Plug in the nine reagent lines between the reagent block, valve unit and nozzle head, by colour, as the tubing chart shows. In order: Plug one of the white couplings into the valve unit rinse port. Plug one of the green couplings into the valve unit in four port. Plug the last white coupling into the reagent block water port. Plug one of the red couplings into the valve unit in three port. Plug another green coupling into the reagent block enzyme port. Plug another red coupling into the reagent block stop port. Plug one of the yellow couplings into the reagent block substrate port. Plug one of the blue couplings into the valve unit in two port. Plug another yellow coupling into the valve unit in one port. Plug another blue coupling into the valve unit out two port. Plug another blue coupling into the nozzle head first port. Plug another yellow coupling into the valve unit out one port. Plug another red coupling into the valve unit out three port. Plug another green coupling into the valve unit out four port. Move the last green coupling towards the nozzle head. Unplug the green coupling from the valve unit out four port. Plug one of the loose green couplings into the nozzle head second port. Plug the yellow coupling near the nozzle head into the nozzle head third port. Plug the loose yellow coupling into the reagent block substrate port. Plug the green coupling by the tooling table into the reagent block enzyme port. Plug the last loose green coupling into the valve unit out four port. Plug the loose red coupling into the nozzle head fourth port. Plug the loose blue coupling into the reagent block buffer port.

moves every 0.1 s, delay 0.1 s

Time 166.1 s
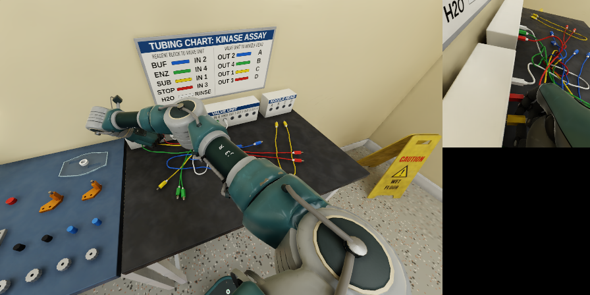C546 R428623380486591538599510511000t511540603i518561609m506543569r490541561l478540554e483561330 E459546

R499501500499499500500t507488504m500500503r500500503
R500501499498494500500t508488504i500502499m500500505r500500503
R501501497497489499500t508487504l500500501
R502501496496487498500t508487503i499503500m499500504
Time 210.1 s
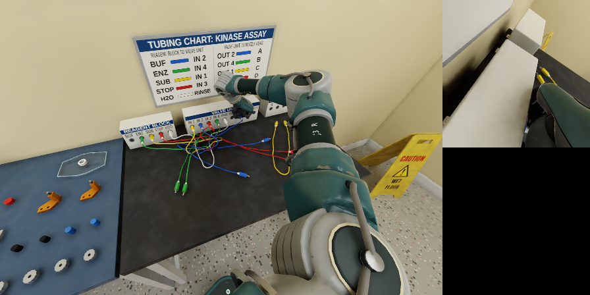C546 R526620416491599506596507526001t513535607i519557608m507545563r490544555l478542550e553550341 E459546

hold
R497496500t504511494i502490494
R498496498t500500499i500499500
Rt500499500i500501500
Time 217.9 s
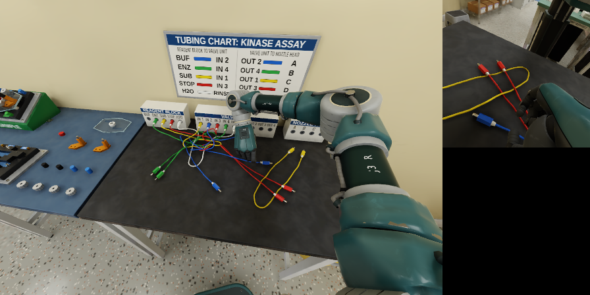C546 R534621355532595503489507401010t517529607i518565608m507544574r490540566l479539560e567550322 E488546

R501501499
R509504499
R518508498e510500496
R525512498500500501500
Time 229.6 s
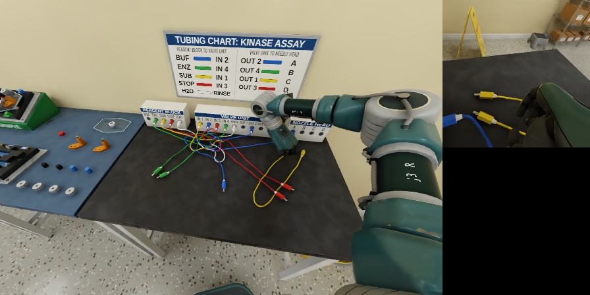C546 R568622366522595522556506418009t517530606i517565608m506544574r490540566l479539559e585548314 E488546

R520513513500499500500
R519515512
R512517507
R504516502501500500500
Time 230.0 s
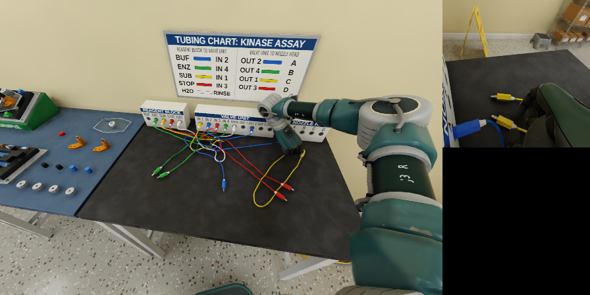C546 R575628371522595522557506418010t517529606i517565608m506544574r490540566l479539559e584552314 E488546

R500513499t501500500
R500510499
Rt500499500
hold
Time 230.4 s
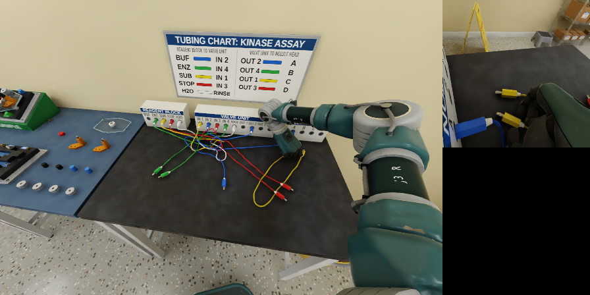C546 R576632372522595523557507418009t519530606i518565608m506544574r490540566l479539559e583554315 E488546

R498502499t499499500
Rt498499500
Rt498502500i500497500
Rt499504500i501495500
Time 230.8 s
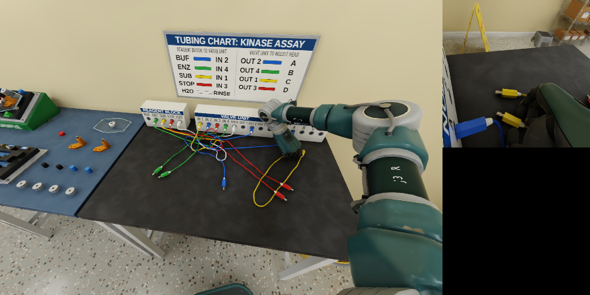C546 R576632372522595523557507418009t518530606i518564607m506544574r490540566l479539559e583554315 E488546

hold
R499502498t499503500i500496500
R499502498i500496501
Rt499500499i500498499
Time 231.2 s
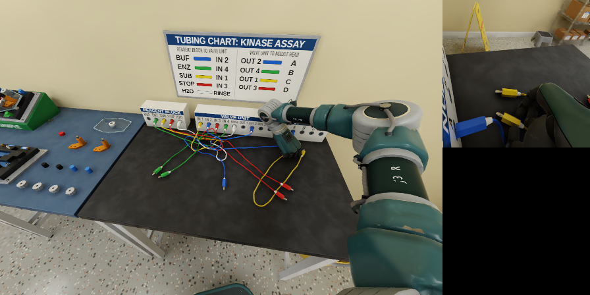C546 R576633371522595523557507418003t518533606i518559607m506544574r490540566l479539559e583554315 E488546

Rt500510495i502490495m500500498r500501498l500501498
Rt502518490i504483489m500500497r500500497l501500497
Rt502520489i504482489m500500497r500500497l501501497
Ri504482489m500500497r500500497l501501497
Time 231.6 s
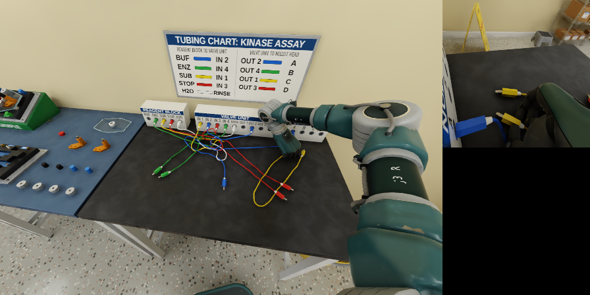C546 R576633371521595523557507418001t519534605i519557606m506544571r490540563l479539557e583554315 E488546

Rm500500497r500500497
Rt502520488i504482489m500500497r500500497l500500498
Rm500500497r500500497l500500498
hold
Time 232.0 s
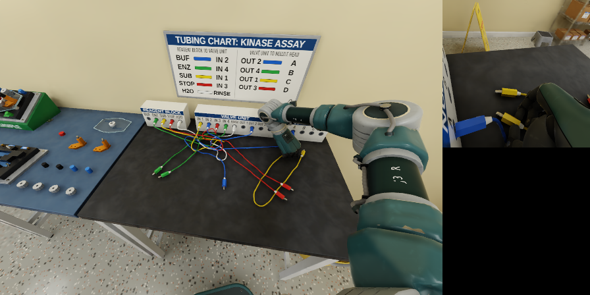C546 R576633371521595523557507418001t519535606i519557606m506544567r490540560l479540554e583554315 E488546

Ri504481489m500500497r500501497l500501498
hold
hold
R499495499t501521487i504481488m500501498r499501499l500501499
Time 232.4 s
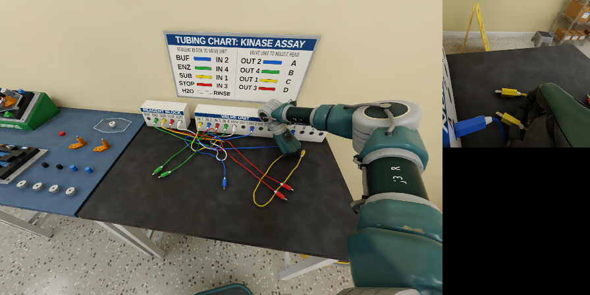C546 R576633371521595523557507418001t519535606i519557607m506544565r490541557l479541552e583554315 E488546

R499486499
R494474499500498499500
R485464499501495499500t501518490i503483490m500501499r500501499l500500499
R470458500502489499500
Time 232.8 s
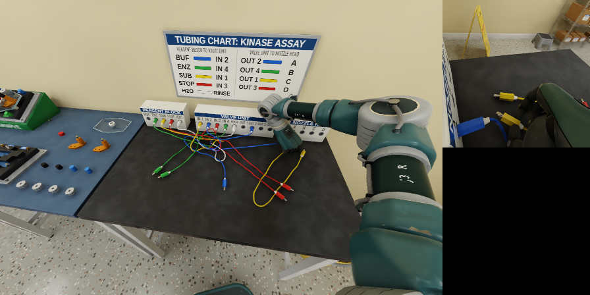C546 R573623371521595524560507420001t518535606i519557608m506545563r490542556l478542551e584549314 E488546

R457458502503484498500t501513493i503486492r500501499
R446464503504481497500t500510495i501489494r500501499e479477508
R442472503504479497500
R438484502504477498500
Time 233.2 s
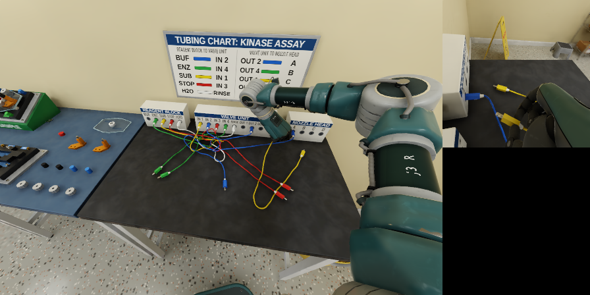C546 R552608373516593534579508440001t518535607i518557609m506546562r490543555l478542550e577540317 E488546

R437497502504477499500
R439511503504477500500
R444521504504479500500
R458528507504483500500t501512493i502489493
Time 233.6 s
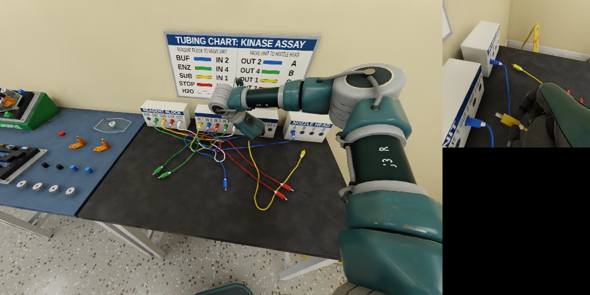C546 R526611376505590543595510469001t518535607i518557609m506546562r490543555l478542550e564541322 E488546

R475529511503487500500t501514492i503487492
R496523515502492501500t502516490i504485490r500500501
R510515517t502518489i504483488
R514509516t502520488i504481487
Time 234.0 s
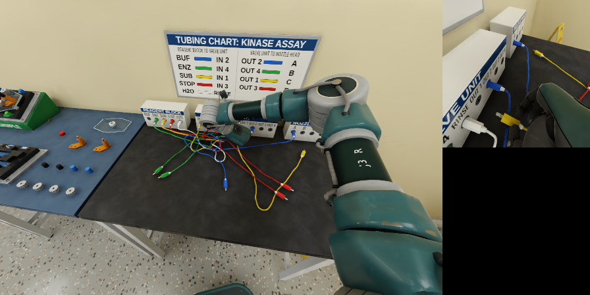C546 R522621382499589546598511482001t518535607i518557608m506546562r490543556l478542550e560546323 E488546

R510507512t502519488i504482488
R506503509t501515492i503485491m500500499r500501499
R503501506t500511494i502489494
Rt500512494i502488493
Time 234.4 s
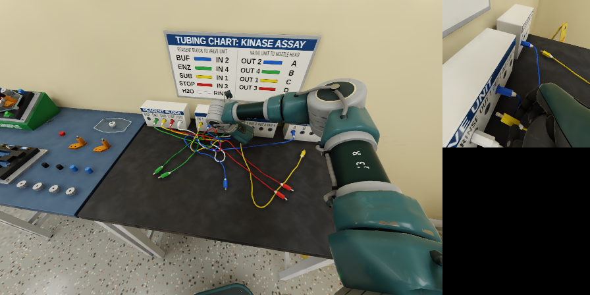C546 R525623387498589546598511482001t518535607i518557609m506546562r490544555l478542550e560548324 E488546

Rt501514492i503486491m500500501
R501499500t501516490i503485490
Rt502518489i504483489r499499500
R501499500t502521486i504480486
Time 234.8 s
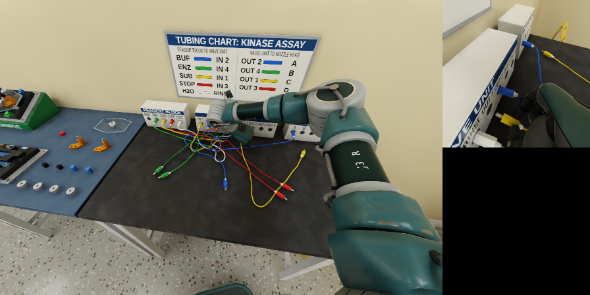C546 R525623387498589546598511482001t518535607i519557609m506546562r490544555l478542550e560548324 E488546

R503497502495499500500t503522485i505480485
R504495505491498501500
R505495506490497501500
R505495505492497501500
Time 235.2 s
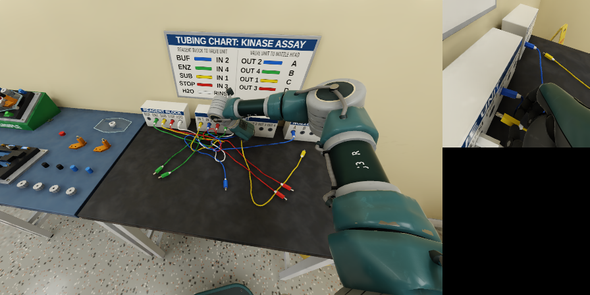C546 R526623388496593537598511484001t518535607i518556609m506546563r489543556l478542550e560548324 E488546

R504496504495499500500
R503497503
R501497502
R501495502
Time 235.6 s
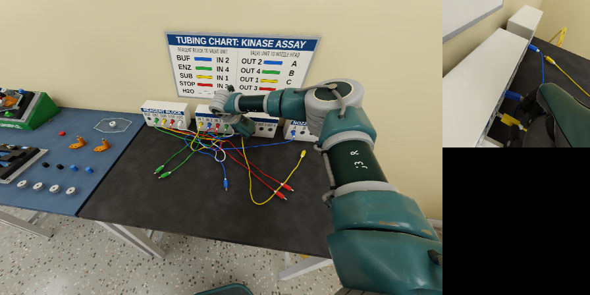C546 R526622389496595532598510484001t518535607i518556609m506546563r489543556l478542550e559548324 E488546

hold
R501497502
R502499503
R503500503
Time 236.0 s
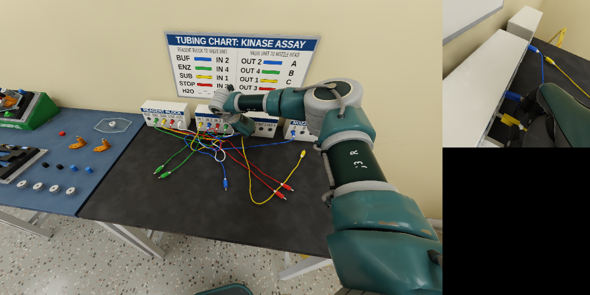C546 R526621390496595532598510484001t518535607i518557609m506546563r489543556l478542550e559548324 E488546

R503500503
hold
hold
R503498503499500500500
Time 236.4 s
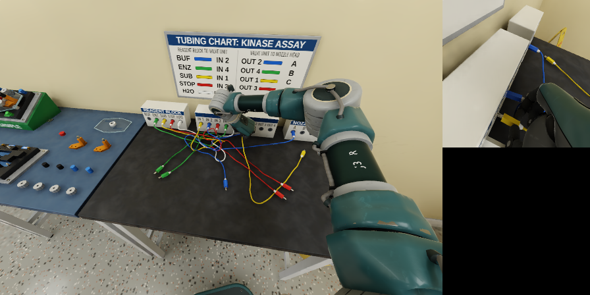C546 R526622390496595532598510484001t518535607i518557609m506546563r489543556l478542550e559548324 E488546

R503498504498502500500
R503498506498503500500
R504499508498504501500
R504498510499505501500
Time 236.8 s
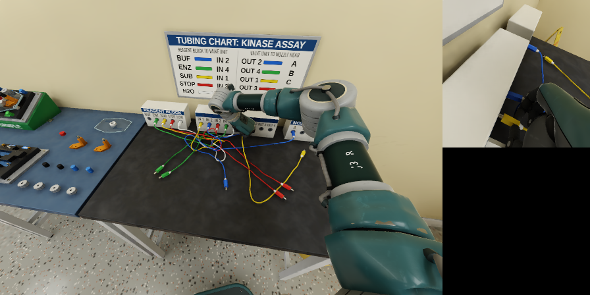C546 R527622391496596529597510479001t518535607i518557609m506546563r489543556l478542550e556549325 E488546

R505498511500504500500
R505499512500503500500
R506500513500503500500
hold
